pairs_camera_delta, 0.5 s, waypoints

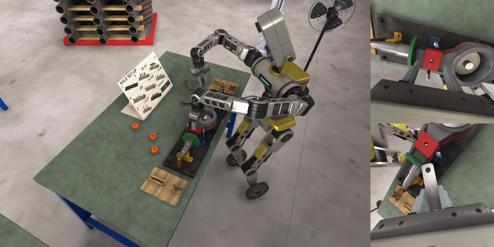R 119 -273 1496, 25 75 61, -89 43 -16, 30. L 62 3 1272, -2 67 74, 44 -66 61, 58. Base. Camera 1933, 1 -68 -74

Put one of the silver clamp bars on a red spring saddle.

R: position x=+50 y=+73 z=-74 rotation rx=-17.1 ry=-18.0 rz=-27.3 grip=-9 | L: position x=+1 y=+0 z=+0 rotation rx=-0.2 ry=+0.1 rz=-0.5 | base forward=+0 left=+0 turn_left=+0.0
